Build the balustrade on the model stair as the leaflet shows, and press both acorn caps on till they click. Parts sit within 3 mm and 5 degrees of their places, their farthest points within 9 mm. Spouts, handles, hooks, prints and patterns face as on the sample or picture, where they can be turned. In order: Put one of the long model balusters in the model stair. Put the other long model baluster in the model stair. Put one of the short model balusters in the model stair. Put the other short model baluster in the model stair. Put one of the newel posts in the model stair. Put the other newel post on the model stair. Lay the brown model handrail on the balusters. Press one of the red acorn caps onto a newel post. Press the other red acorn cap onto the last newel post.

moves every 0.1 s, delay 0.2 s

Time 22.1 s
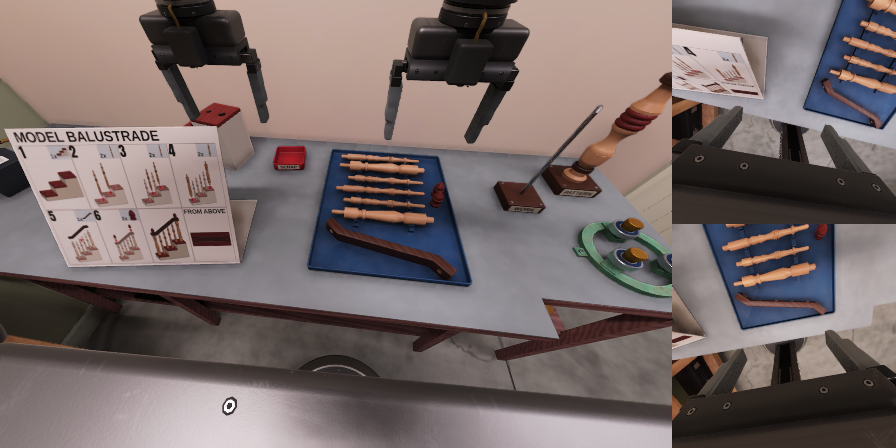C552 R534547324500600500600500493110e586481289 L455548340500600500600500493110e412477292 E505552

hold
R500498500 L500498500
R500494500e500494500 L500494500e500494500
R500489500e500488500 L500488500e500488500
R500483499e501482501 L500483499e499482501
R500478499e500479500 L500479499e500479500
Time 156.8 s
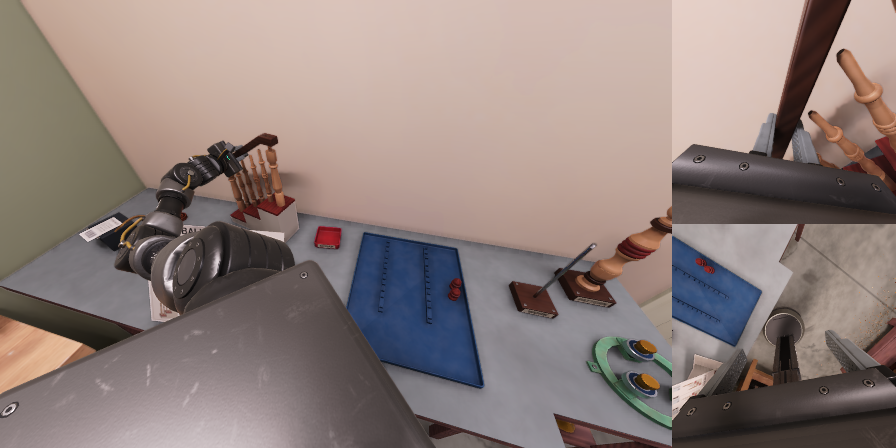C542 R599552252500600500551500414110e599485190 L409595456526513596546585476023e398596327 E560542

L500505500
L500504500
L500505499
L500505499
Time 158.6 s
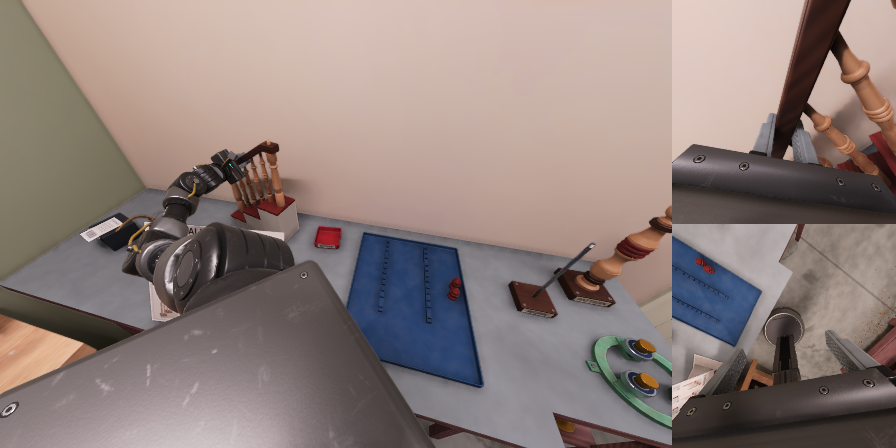C542 R599552253500600500551500414110e599485191 L409602456526512596547585476023e399600328 E560542

L500516501
L499518501
hold
hold
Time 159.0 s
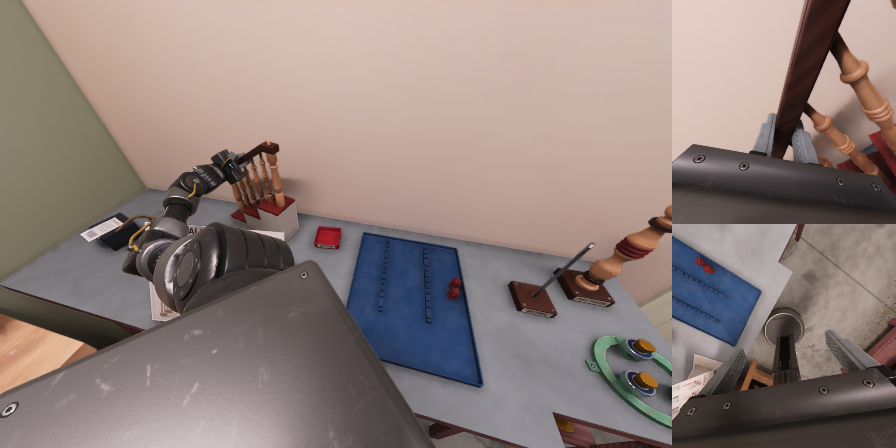C542 R599552253500600500550500414110e599485191 L409602456526512596547585476023e400600329 E560542

hold
hold
L499514502
L499510502498500501500
L499505502499500501500
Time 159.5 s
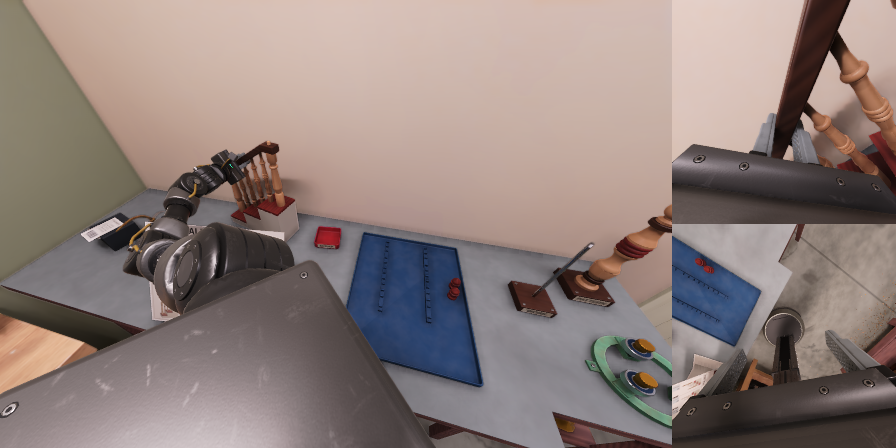C542 R599552253500600500551500414110e599485192 L409602457526512596547585477022e399600329 E560542

L499501502
hold
L500500500500500501515
hold
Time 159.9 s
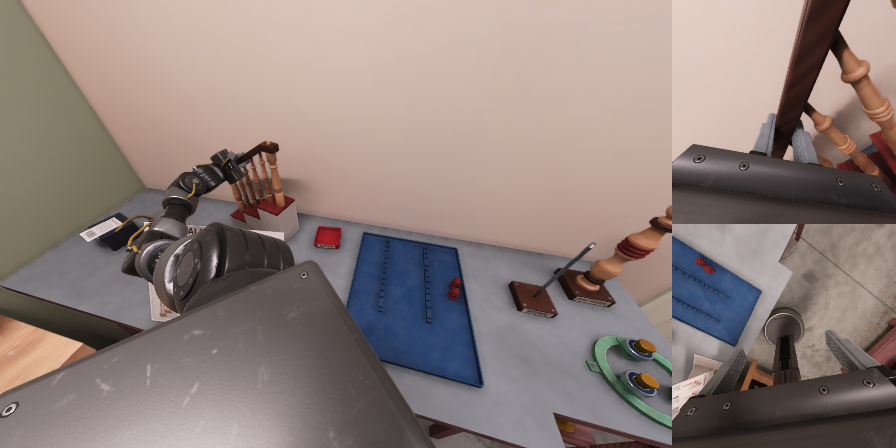C542 R599552253500600500551500414110e599485190 L409602456526513596547585476023e399599327 E560542

hold
hold
hold
hold
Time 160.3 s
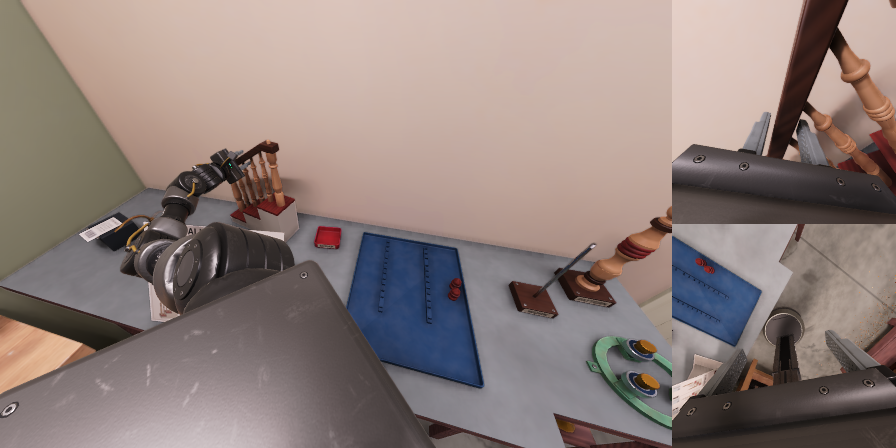C542 R599552253500600500550500414110e599485190 L409602455526513596546585476038e399599327 E560542

hold
L497499490
L495497479
L494496465
L499494457499501499500
L515497456497502499500
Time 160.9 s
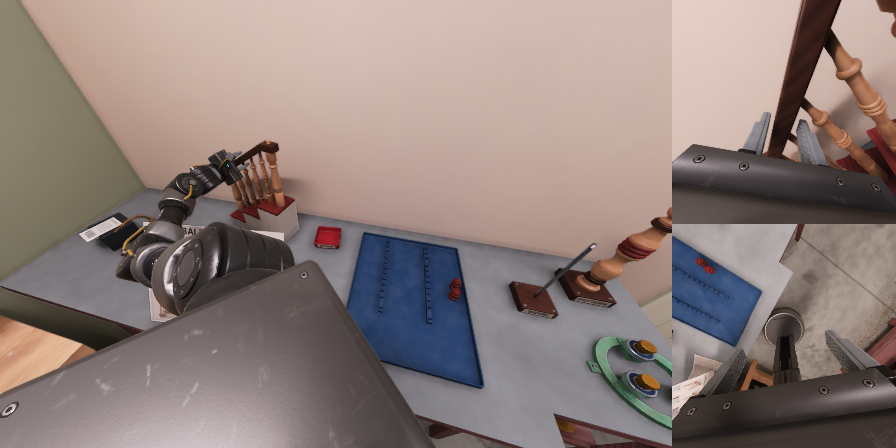C542 R599552252500600500551500414110e599485190 L408601450526513596546585476038e396601319 E560542

L534498460495504498500
L547501465494504498500
L552501470494504497500
L556501474494505497500
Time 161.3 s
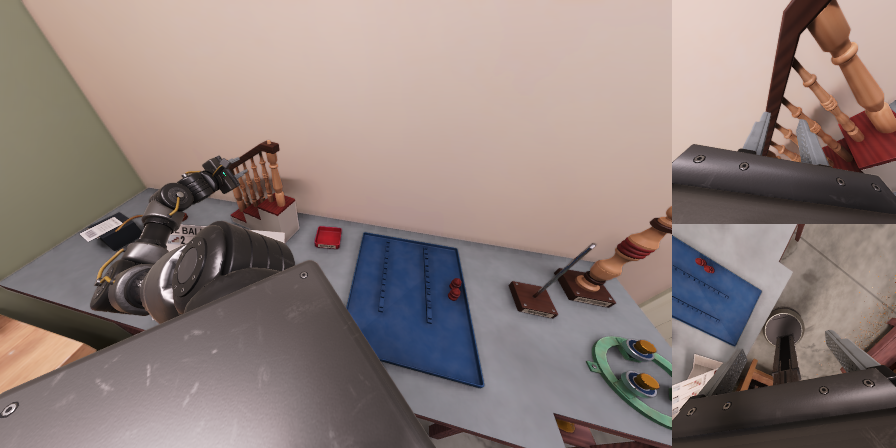C542 R599552253500600500550500414110e600485190 L414600435528517595547584471038e394604309 E560542

L556500477494505497500
L557500480493505497500
L558500482493505496500
L559501485493505496500
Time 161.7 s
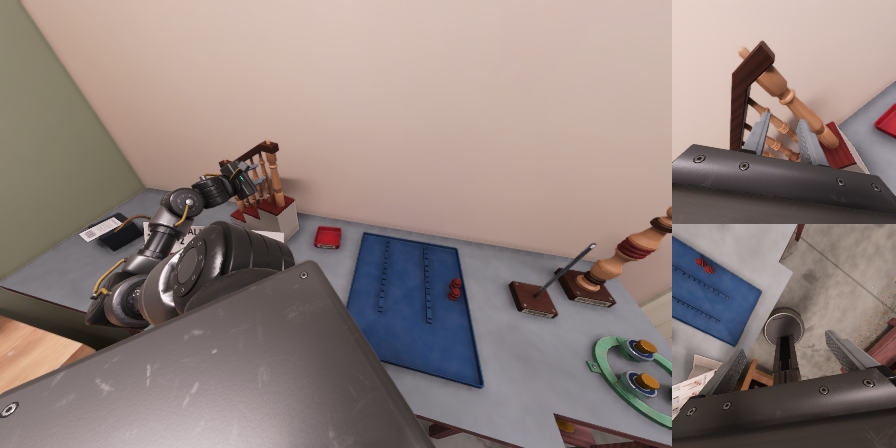C542 R599552253500600500551500414110e599485190 L438600422535524591548578461038e395607305 E560542

L559503488494504496500
L559503489494504496500
L557504489495503495500
L558505488495503495500
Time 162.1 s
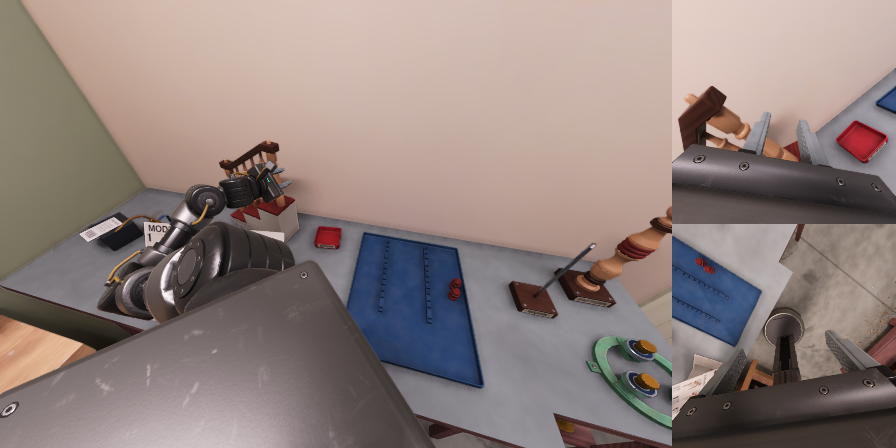C542 R599552253500600500550500414110e599485190 L459601417541529586550572452038e397607311 E560542

L557506487495503494500
L557506484495503494500
L555508482495502494500
L553511478494502494500
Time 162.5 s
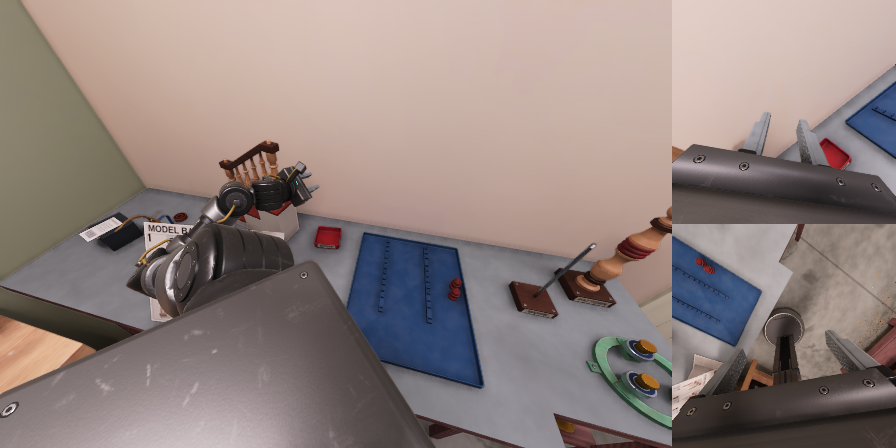C542 R599552253500600500550500414110e599485190 L486603412547532582553564444038e405609325 E560542

L551514474493502493500
L547519469492503493500
L544523465491504493512
L540526463490504493500
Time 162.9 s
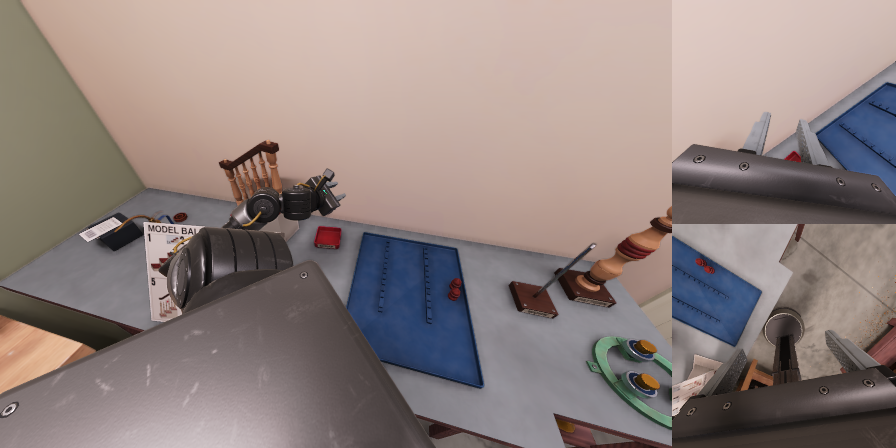C542 R599552252500600500551500414110e599485190 L507608403552535578557553438038e415615331 E560542

L539528464489504493500
L539531468489502493500
L540535473488501494500
L541537482488499496500
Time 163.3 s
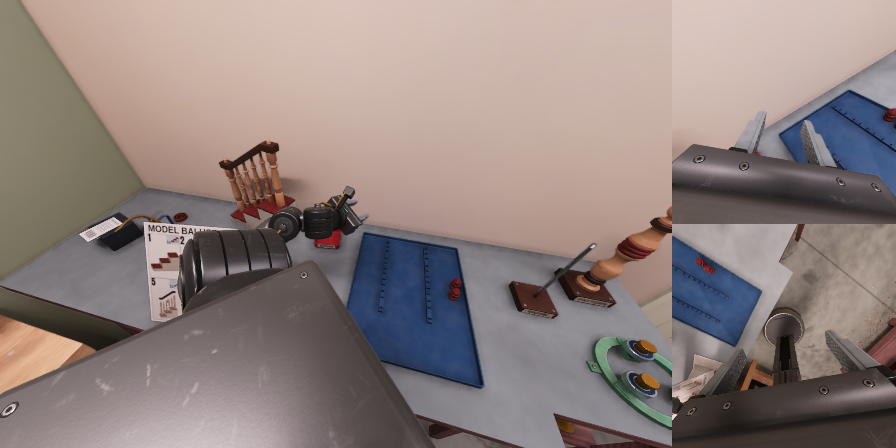C542 R599552253500600500551500414110e599485190 L524619388559540570559538429050e428628326 E560542

L542539489488497498500
L544539491488497500500
L545537490488497501500
L547531488488498501500
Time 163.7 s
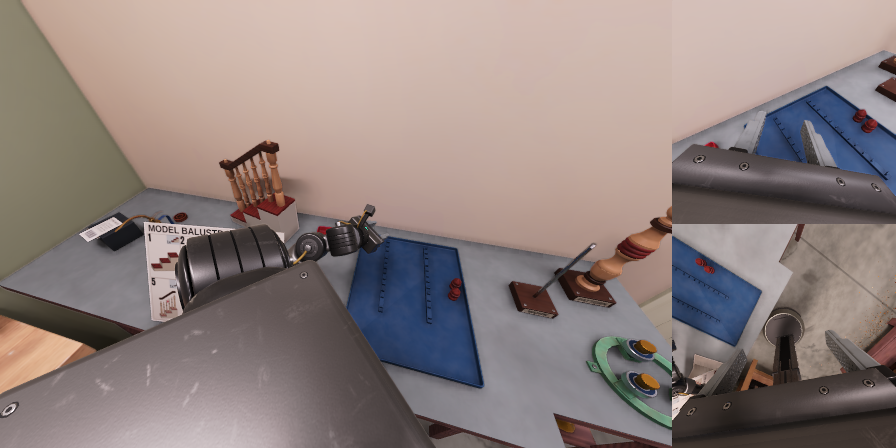C542 R599552253500600500550500414110e599485190 L539633382560547565562524425050e445640316 E560542

L550527484488499501500
L550521482490499500500
L550519480491498499500
L546519479492496499500
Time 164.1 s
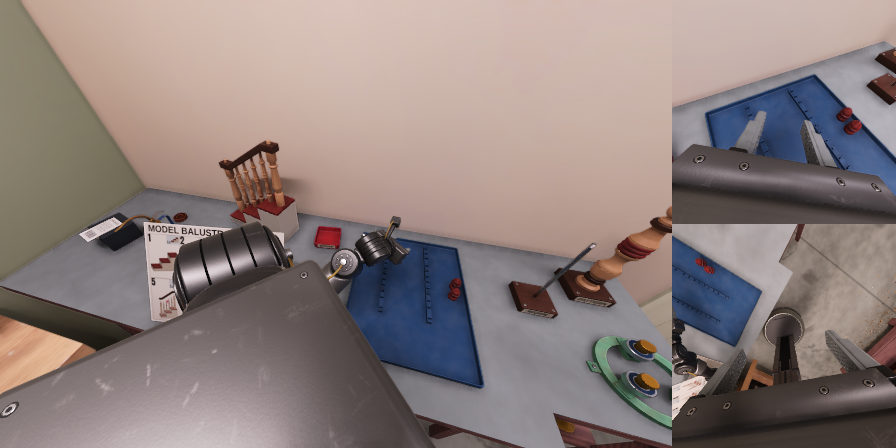C542 R599552253500600500550500414110e599485190 L561647377558559556564510424050e471647309 E560542

L541520478493495499500
L535522477494493498500
L533524476496492498500
L533527472498491498500
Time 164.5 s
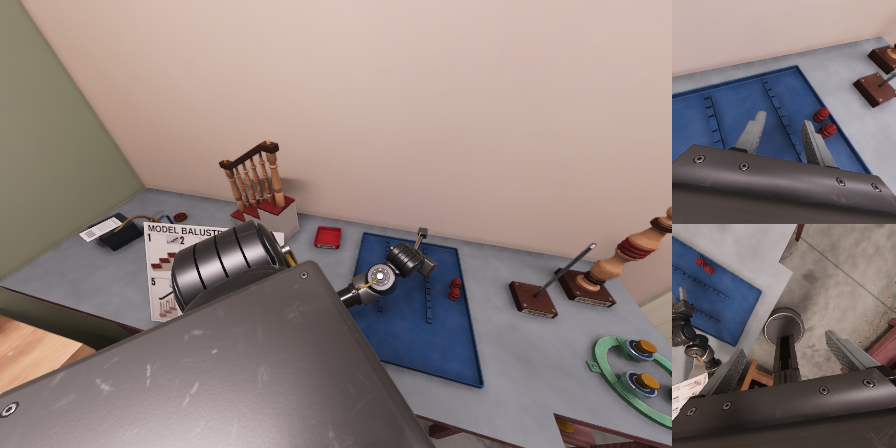C542 R599552253500600500551500414110e599485190 L579655368556564553568501427050e482645314 E560542

L533527470500491497500
L533525470502491497500
L531522473504490498500
L524519480505491499500
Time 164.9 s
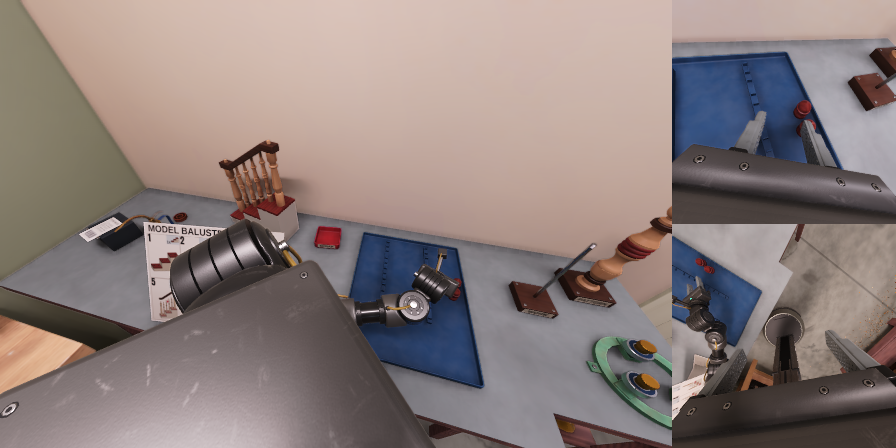C542 R599552252500600500551500414110e599485190 L593666357551563558577497436050e496643310 E560542

L515516488505492499500
L508513496503494500500
L505510500502497500500
hold
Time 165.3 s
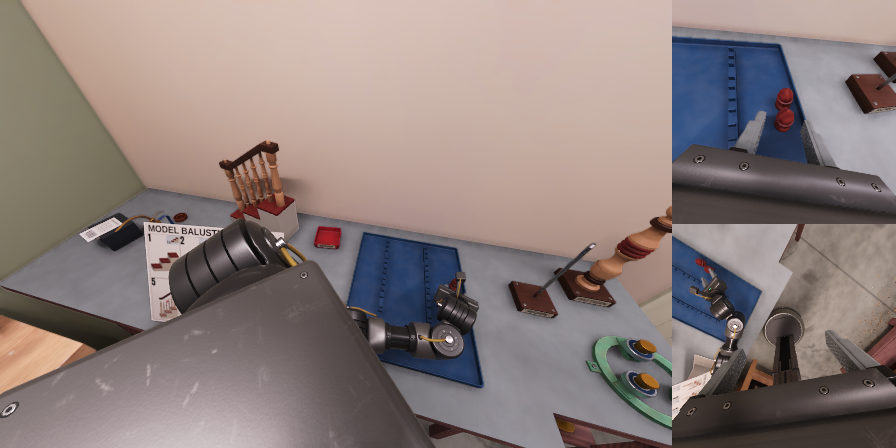C542 R599552253500600500550500414110e599485190 L602674350545558568584499446050e508641302 E560542

L500502501500500500500
hold
hold
hold
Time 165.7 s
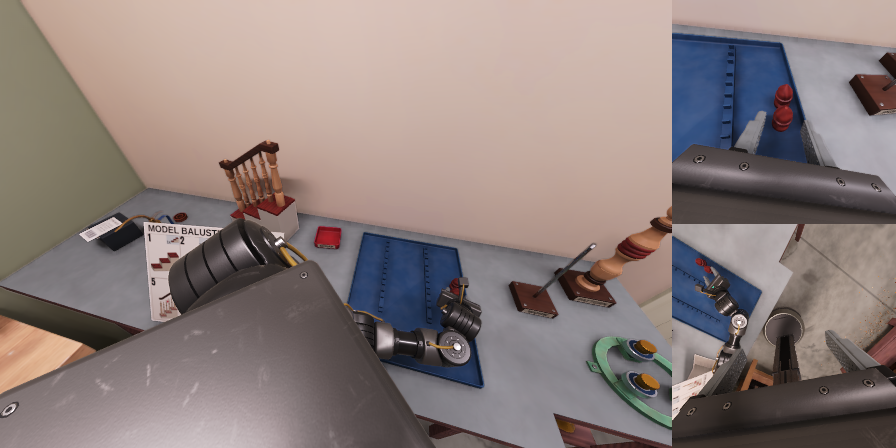C542 R599552253500600500551500414110e599485190 L603676350543557570585500447050e510640301 E560542

L503506504
L506512508
L508515511
L508515512
L507513511
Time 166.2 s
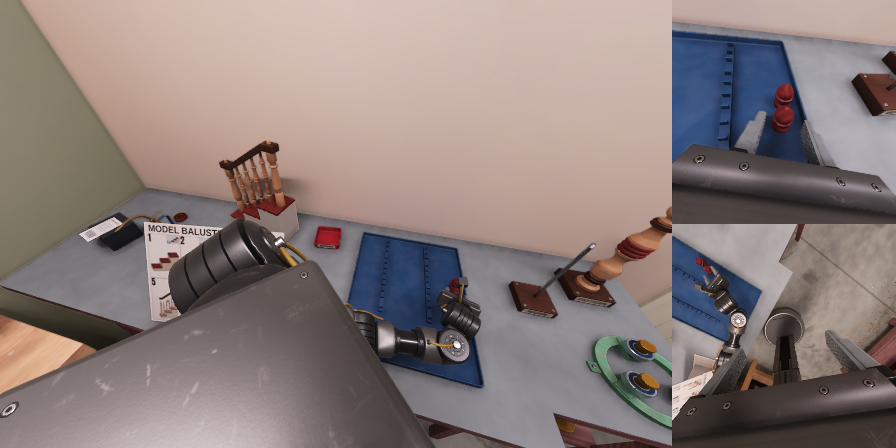C542 R599552253500600500550500414110e599485190 L604678352543557570585500447050e511640301 E560542

L505511509
L504507506
L502505504
hold
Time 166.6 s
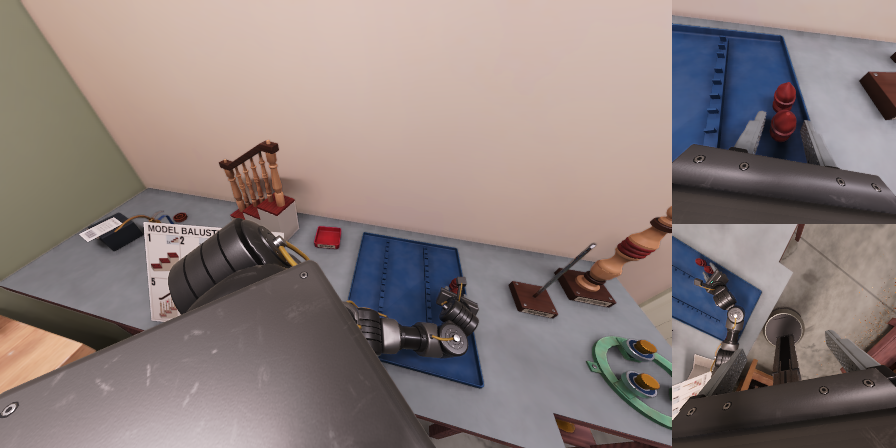C542 R599552253500600500551500414110e599485190 L607684356543557570585500447050e514638302 E560542

hold
hold
L500500500500499500460
L500500500500499500460
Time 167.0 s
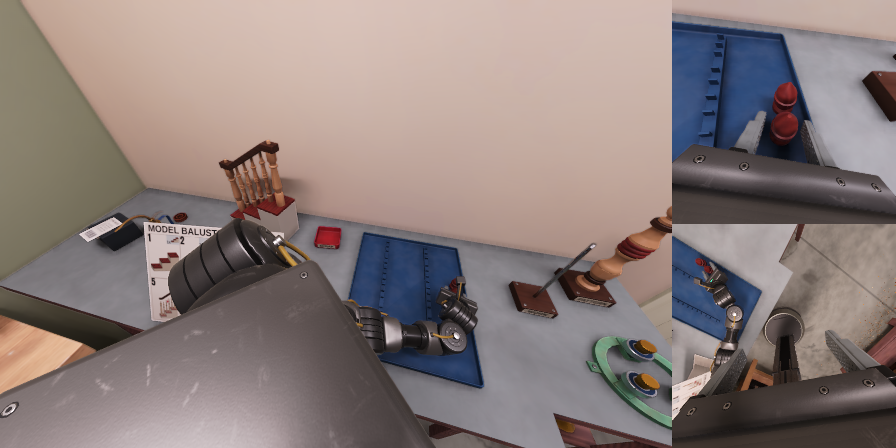C542 R599552253500600500550500414110e599485190 L608685357543557570585500447050e515637302 E560542

L501499500500500500460
L500500500500500500461
hold
hold
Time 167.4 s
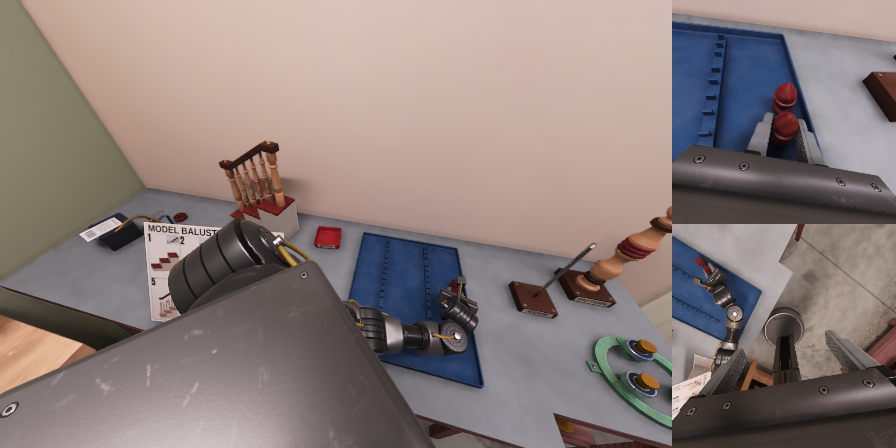C542 R599552253500600500550500414110e599485190 L608685357543557570585500448031e515637302 E560542

L500496500
L500490499
L500481500
L500472500
L500468500
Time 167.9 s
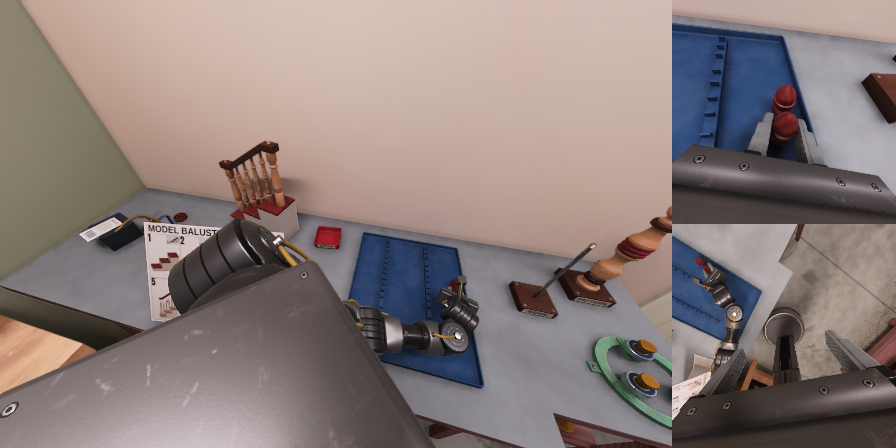C542 R599552253500600500551500414110e599485190 L608683357543557570585500448031e515637303 E560542

L499473500
L499482500500500500500
hold
hold
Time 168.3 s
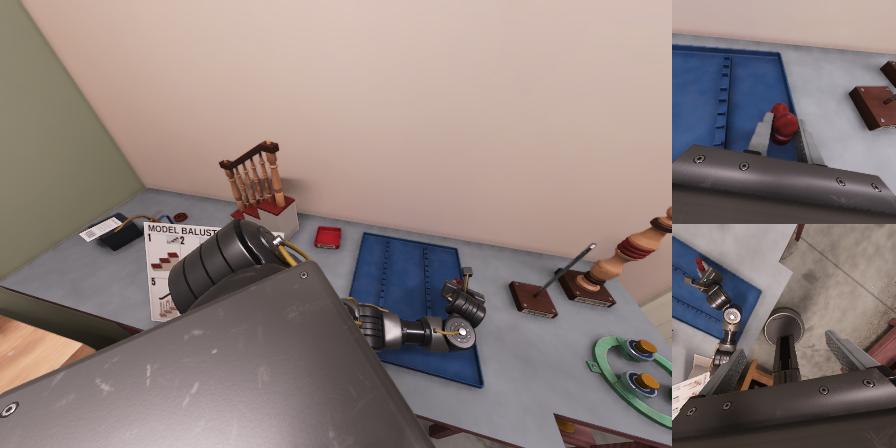C542 R599552253500600500551500414110e599485190 L608671357543557570585500448031e514637305 E560542

hold
L494494506500499500500
L486488512499498500500e491501513
L478481520499497500500
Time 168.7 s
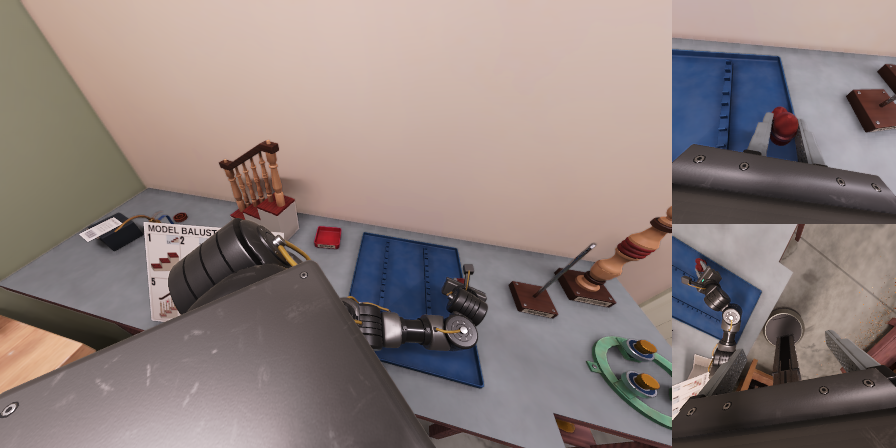C542 R599552253500600500550500414110e599485190 L608670357543557570585500448031e514637305 E560542

L472477526499497500500
L468473531499497499500
L466471533499496499500
L465470534498496499500
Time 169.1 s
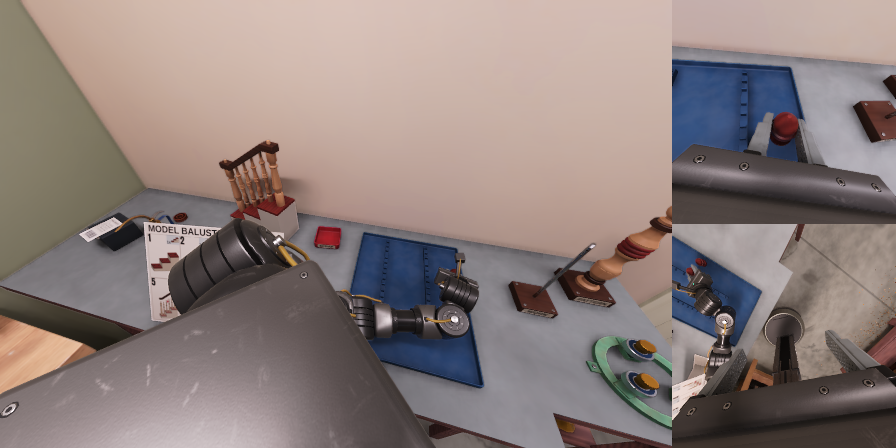C542 R599552253500600500551500414110e599485190 L598662366540559570587499451031e507638313 E560542

L465471534498497499500e480495530
L465471534498497499500e478494531
L464472534498497499500e478493528
L464472534498497499500e478493525
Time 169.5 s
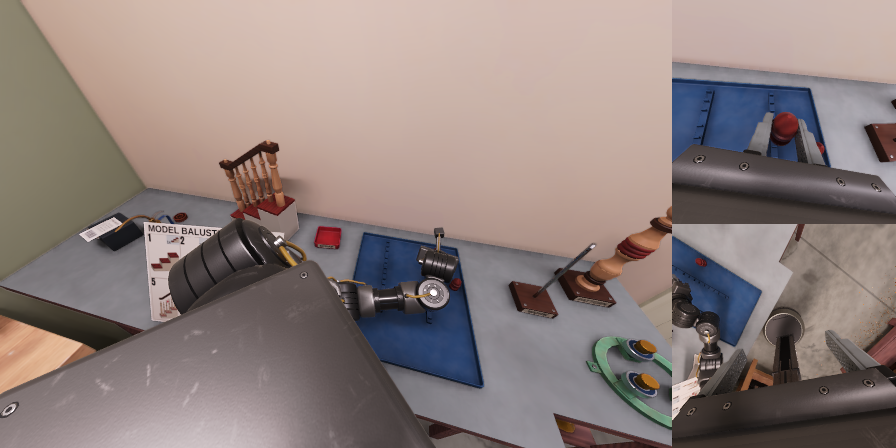C542 R599552253500600500551500414110e599485190 L586651378539559571589497454031e500637322 E560542

L464472533498497499500e478493522
L465471533498497499500e480494519
L464470533499497499500e482494516
L464470532499497499500e485496513
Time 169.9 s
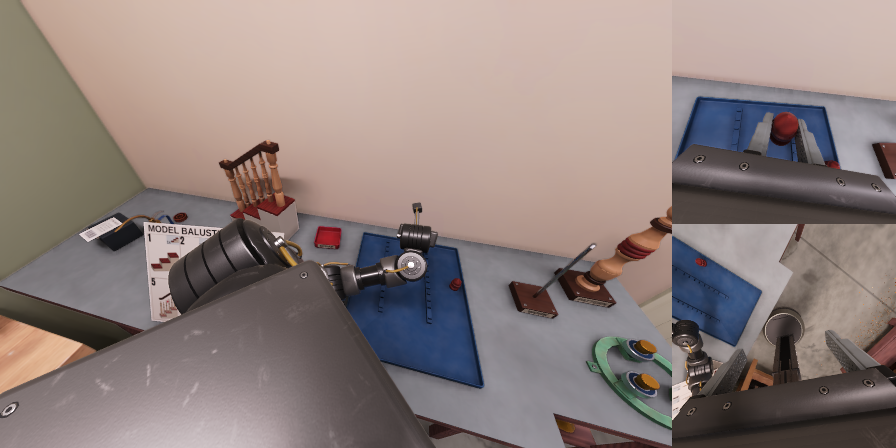C542 R599552253500600500550500414110e599485190 L569639393537561570591493458031e489634334 E560542

L464470532499497499500
L463470532500497499500
L462471530501497499500
L461473530501496499500
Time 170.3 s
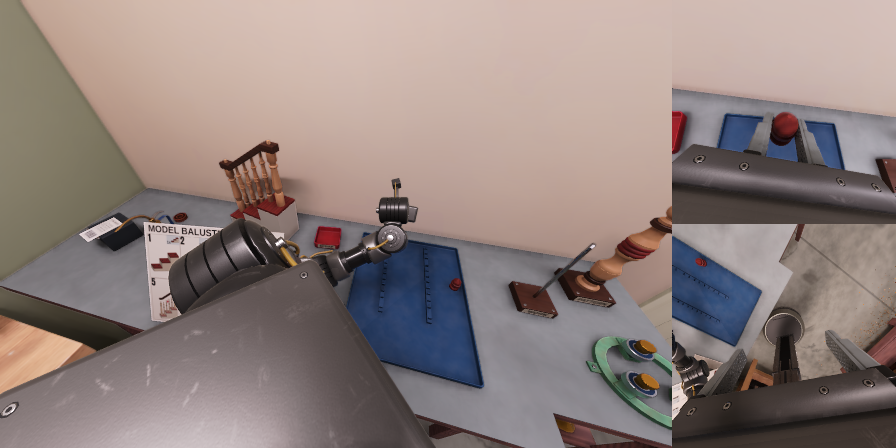C542 R599552253500600500551500414110e599485190 L554626406535562570592491462031e485632338 E560542

L459473530501496499500
L458474531501496499500
L457476530501496499500
L457477530501496499500
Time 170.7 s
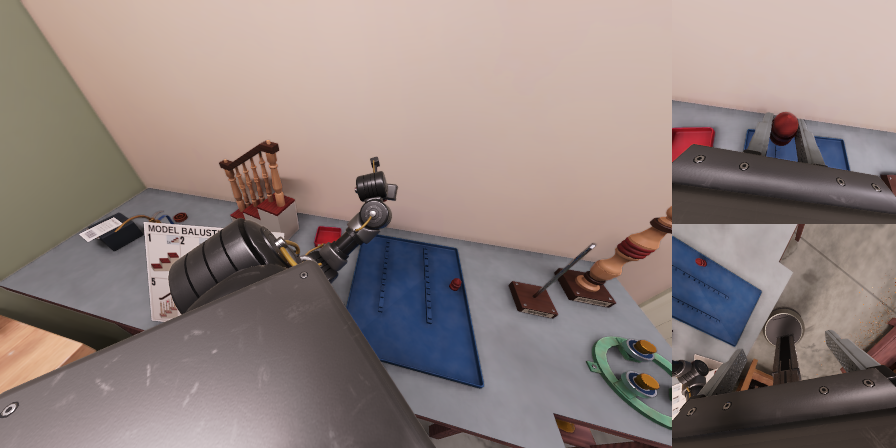C542 R599552253500600500550500414110e599485190 L538615418533561572594490466031e486631340 E560542

L457477529501496499500
L457475530502496499500
L457475530
L457475529502497499500
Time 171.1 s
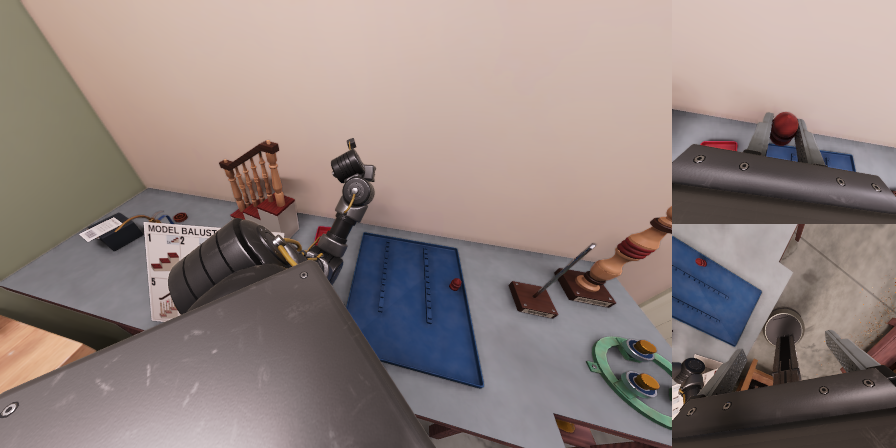C542 R599552253500600500551500414110e599485190 L520605431530559575595489471031e491626344 E560542

L457474527501497499500
L456474526501497499500
L455474525501497499500
L455475523501497499500
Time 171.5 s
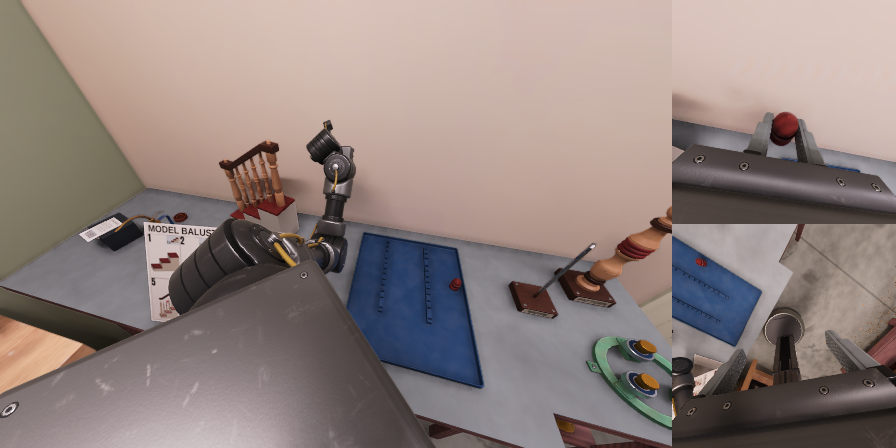C542 R599552253500600500551500414110e599485190 L504596441529557577596488473031e493620350 E560542

L453474521501497499500
L452475519500496499500
L451477517500496500500
L448479516500496501500
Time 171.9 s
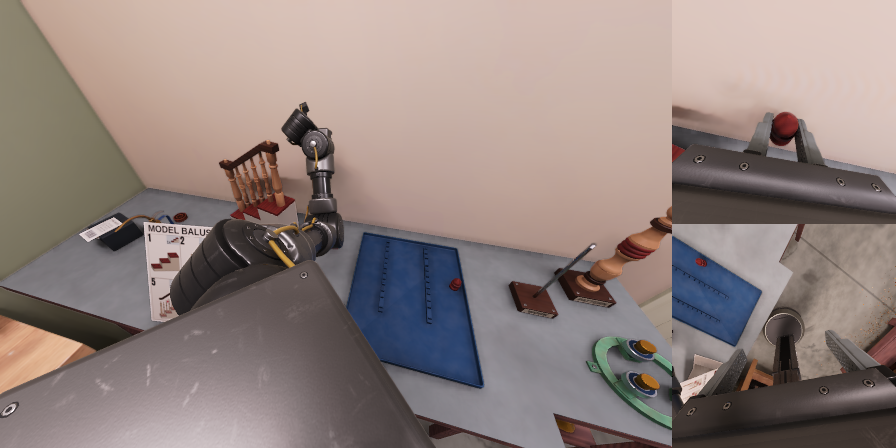C542 R599552252500600500551500414110e599485190 L483584452526556579596486477031e489606363 E560542

L446481514500496501500
L446484511499495501500
L444489510499494501500
L443495509499493501500
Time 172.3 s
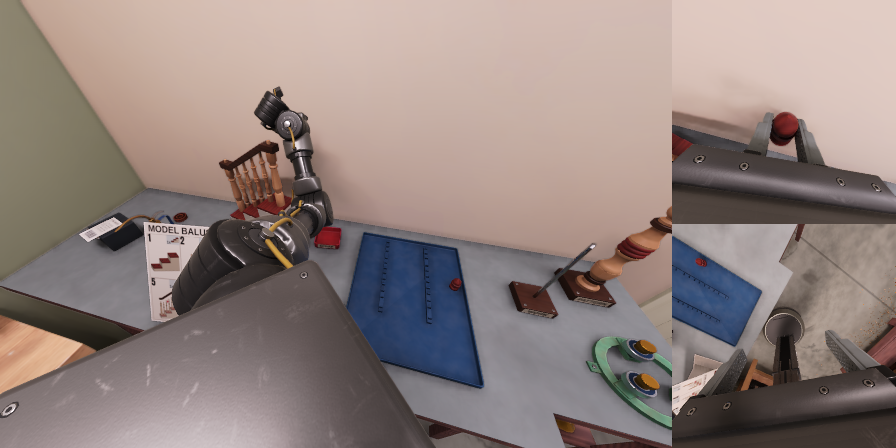C542 R599552252500600500551500414110e599485190 L462576458522557580598487483031e479595370 E560542

L443501508499493502500
L443507507499493503500
L444512507500493503500e478487503
L445516507500493503500
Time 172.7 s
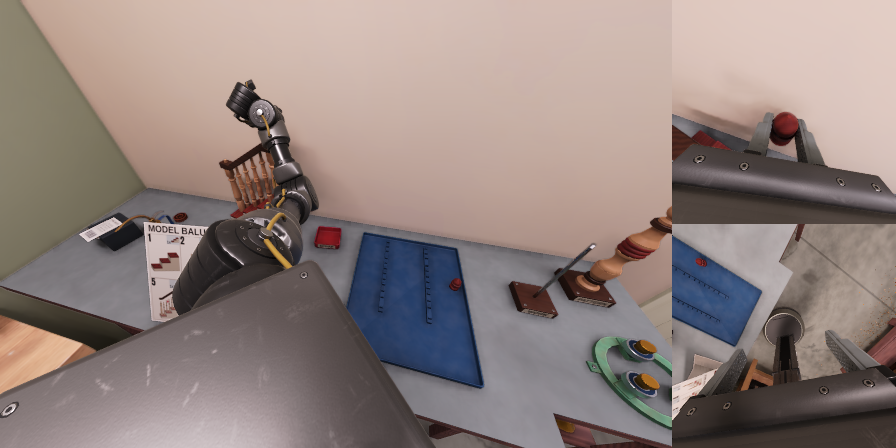C542 R599552253500600500551500414110e599485190 L439575461513558580599489492031e469589373 E560542

L445519507499492503500
L446521507499492504500
L447523507500492504500
L448526508500492504500
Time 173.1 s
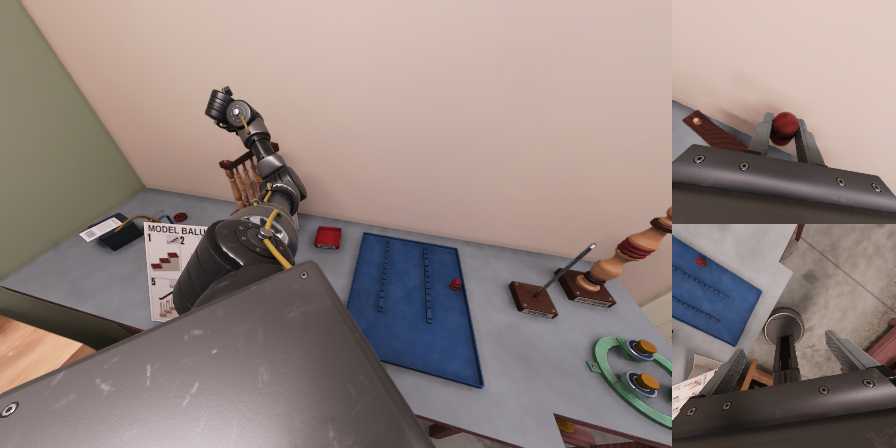C542 R599552252500600500551500414110e599485190 L416582464504559580600492501031e461584374 E560542

L450527508500492504500
L453528508501492503500
L458527508501492503500
L466524507501493502500
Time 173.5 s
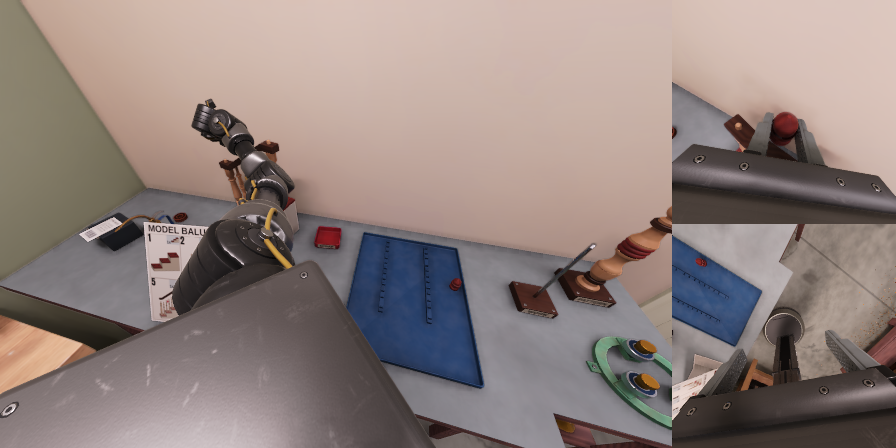C542 R599552253500600500550500414110e599485190 L395592468492559580599497512031e452580374 E560542

L473521505500495502500
L483517503500497502500
L492513502
L497507501
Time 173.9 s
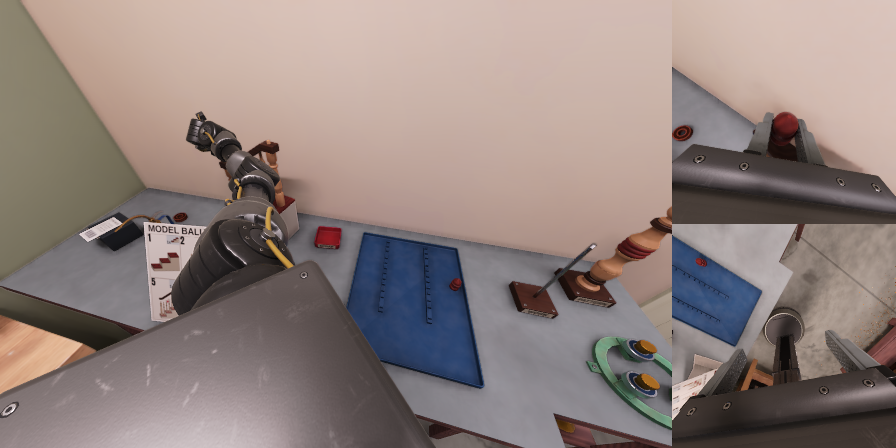C542 R599552252500600500551500414110e599485190 L382602470485558580598500519031e444577372 E560542

L500502500
hold
hold
hold
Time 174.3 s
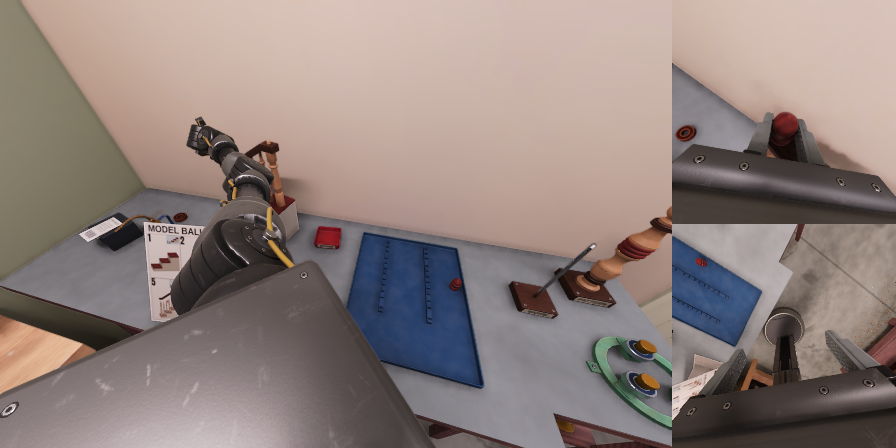C542 R599552252500600500550500414110e599485190 L380604471483558580598501520031e443578372 E560542

L500501500501500500500
L499502500
L499503500501500500500
L499503500501499500500
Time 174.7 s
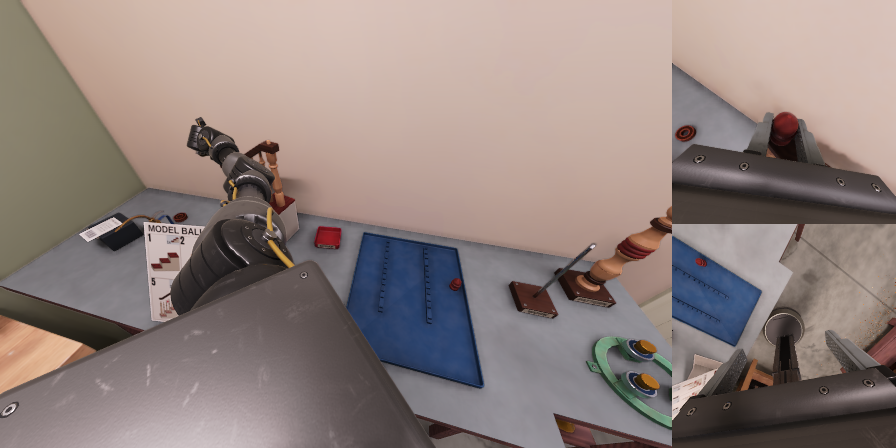C542 R599552253500600500550500414110e599485190 L380605471483557580598500520031e443578372 E560542

L500504500
L500505499
L500505499
L500505500
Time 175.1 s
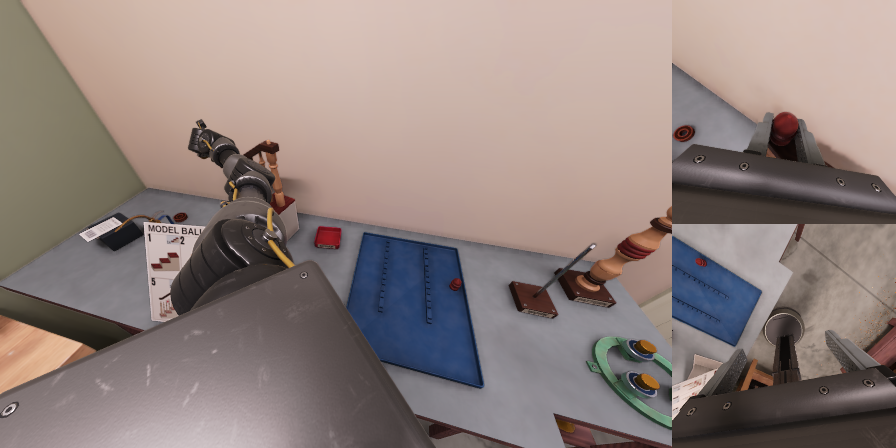C542 R599552253500600500551500414110e599485190 L380607471483556581598500521031e444579372 E560542

L500505500
L500505499
L500505499
L500506500
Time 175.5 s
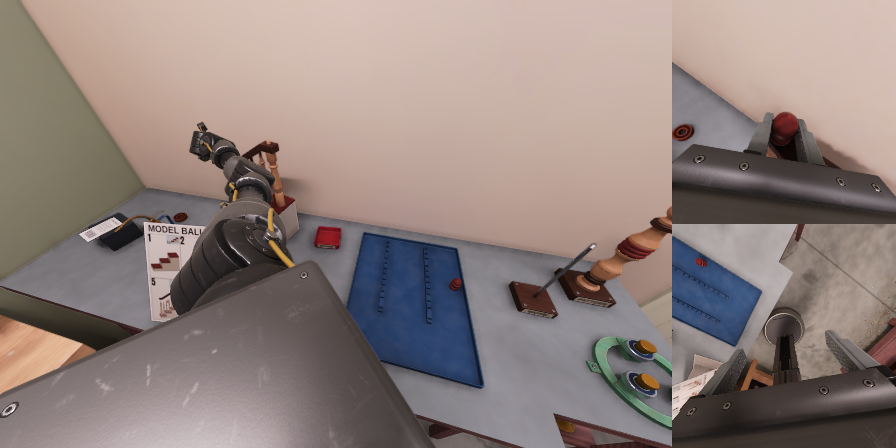C542 R599552253500600500551500414110e599485190 L380609471483556581598500521031e444580372 E560542

L501508501499501500500
L501510501
L501513502498500499500
L501515502
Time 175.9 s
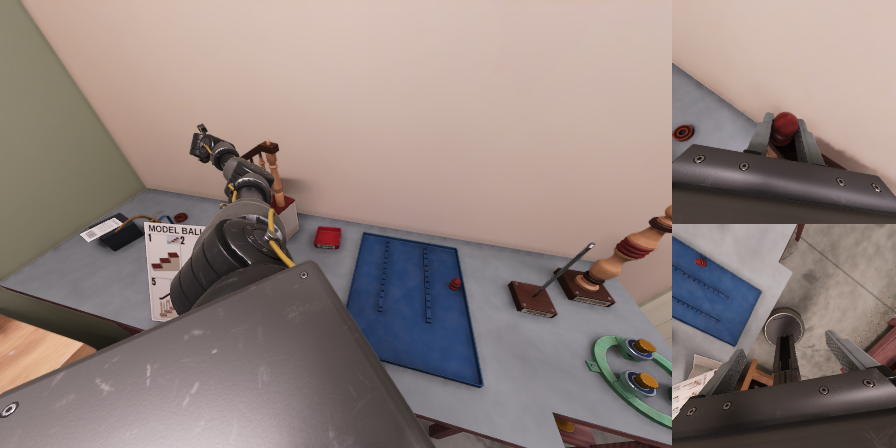C542 R599552253500600500550500414110e599485191 L379609471483556581598501520031e443580373 E560542

L501516503497500499500
L502519504
L502520504
hold
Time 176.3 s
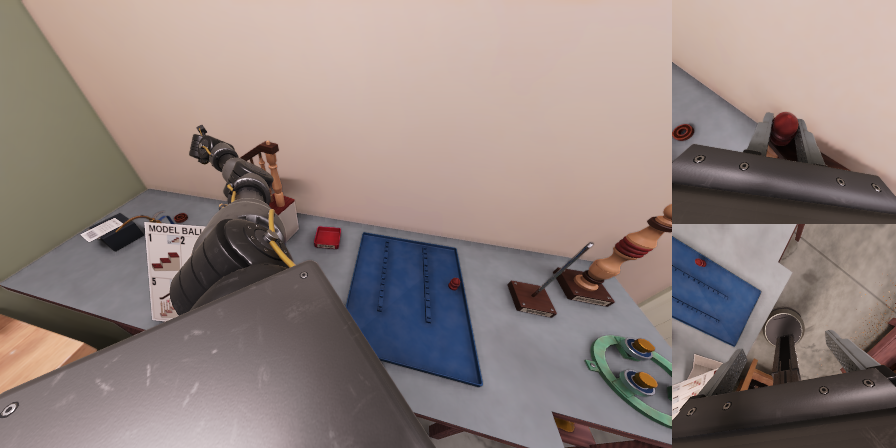C542 R599552253500600500551500414110e598485192 L379609472483555582598500521031e441580373 E560542

hold
hold
L503516507
L503511507497501500500
L502506506
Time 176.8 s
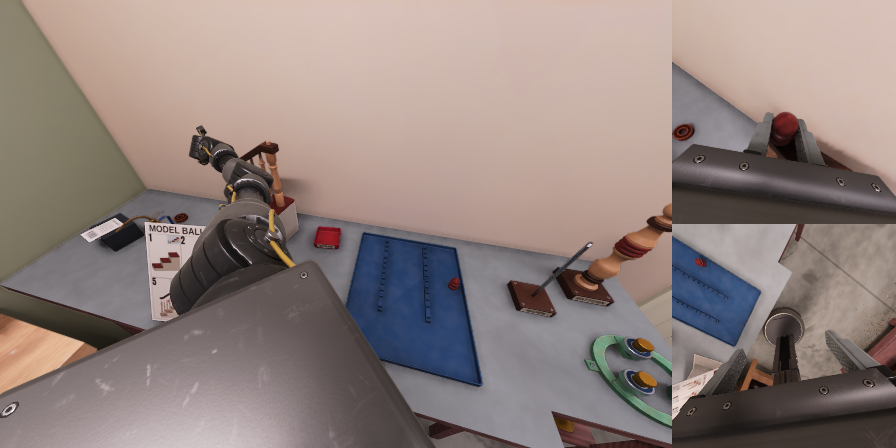C542 R599552253500600500551501414110e598485192 L378609471483555582598500521031e442580373 E560542

L501502504499500500500
L501501503
L501501501500500500518
hold
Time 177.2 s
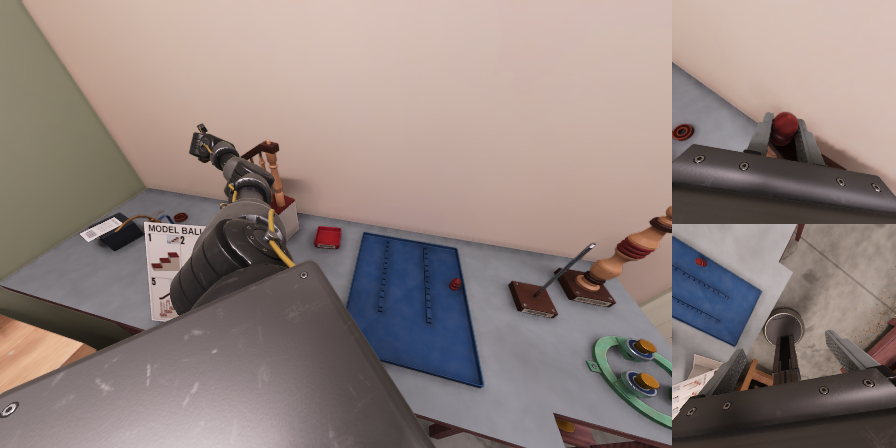C542 R599552253500600500551500414110e599485190 L380609471483556581598500521031e444580372 E560542

hold
hold
hold
hold
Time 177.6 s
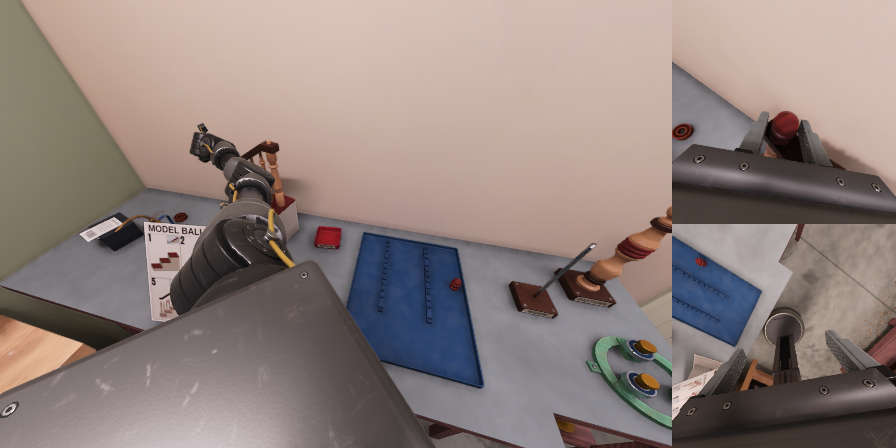C542 R599552253500600500550500414110e599485190 L380609471483556581598500521049e444580372 E560542

hold
hold
L501496494
L502491488
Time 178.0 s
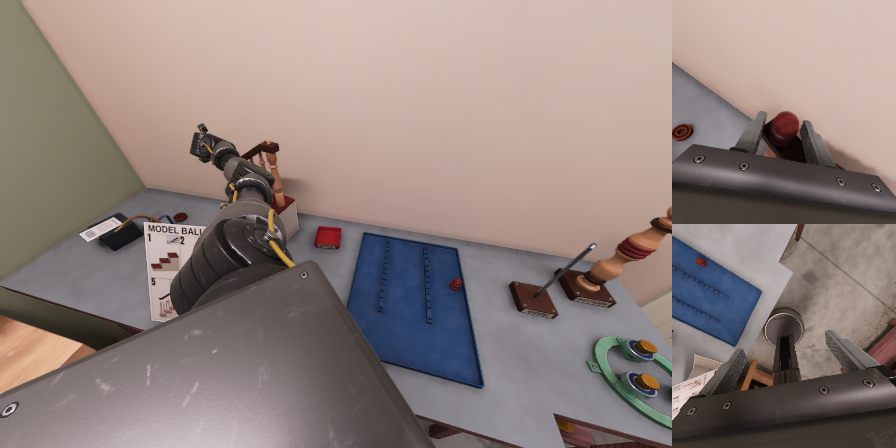C542 R599552253500600500550500414110e599485190 L380609471483556581598500521049e444580372 E560542

L505485479e520512502
L510478474500501500500e523514501
L524469478502505499500e524513501
L537463487504509499500e524508502
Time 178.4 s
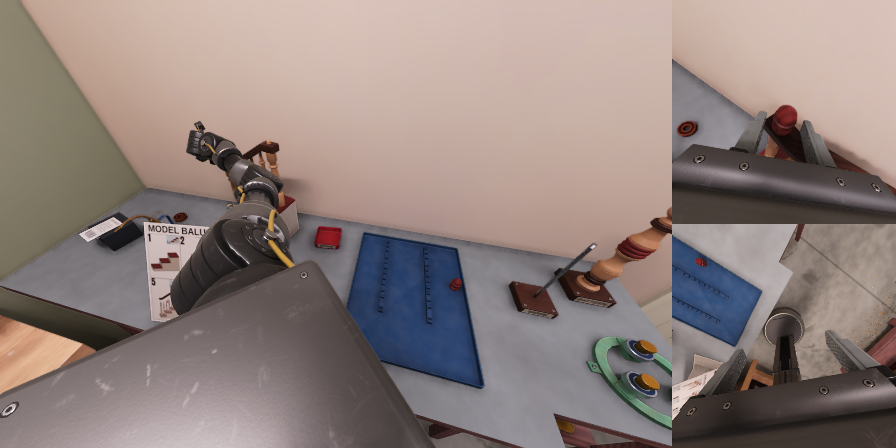C542 R599552252500600500550500414110e599485190 L382604463483556581598500520049e451585372 E560542

L545462496504511499500e523502503
L548465501503512499500
L551467502503512499500
L553471501502511499500
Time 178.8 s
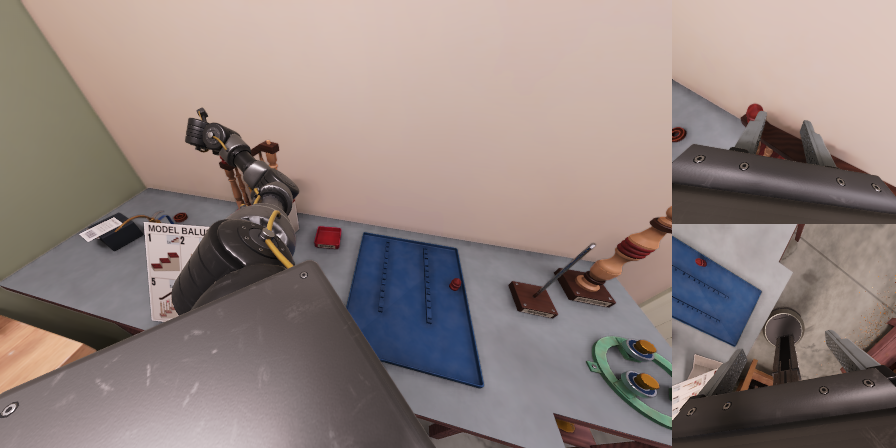C542 R599552253500600500550500414110e599485190 L399589461495552585600498507049e460587373 E560542

L554474498502511499500
L556477495502511500500
L558481492502510500500
L558486490501510500500
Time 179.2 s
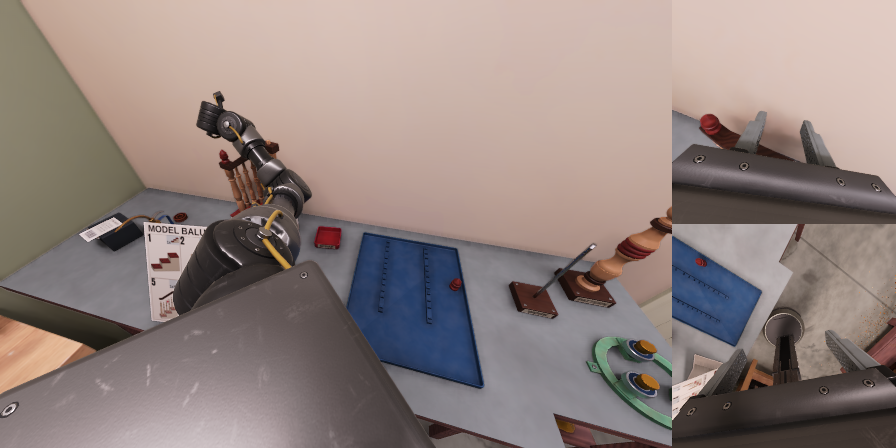C542 R599552253500600500551500414110e599485190 L421578460508550586600498492049e469589373 E560542

L558491488500509500500
L558496486500509501500
L557502483500508501500
L555507480499508501500
